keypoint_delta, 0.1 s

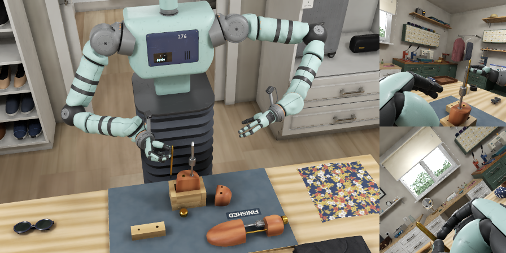R -67 894 972, 94 3 -34, -34 -4 -94, 0, tips 14 30 91, 16 44 92, 6 38 53. L 173 921 1143, -87 48 5, 21 28 94, 81, tips 13 10 103, 18 -89 104, 3 -89 105. Base. Camera 1153, -1 62 78, 100 1 0

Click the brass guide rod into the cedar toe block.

R525504518504500523508499522t502511494i503490494m500500500 L500500500 B500500500
